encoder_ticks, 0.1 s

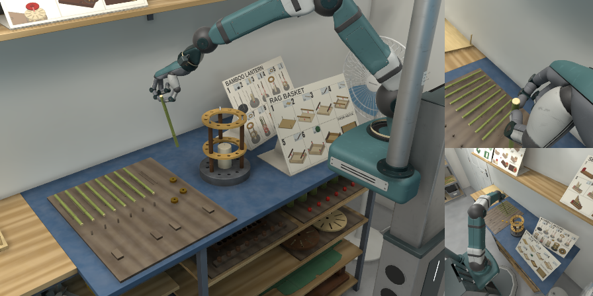R joints -38 32 85 23 27, 575 442 1209, -8 29 -95, 96 29 0, 0, tips 18 36 106, 20 56 108, 7 45 62. Torso joints 778. Base. Camera -541 1129 1764, 68 -56 -48, -64 -77 -2
1614,2410,3015,2307,2360,0,18,36,106,20,56,108,7,45,62,778,0,0,2048

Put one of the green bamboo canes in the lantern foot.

1622,2369,3033,2325,2376,0,19,43,102,21,49,104,7,45,61,778,0,0,2048
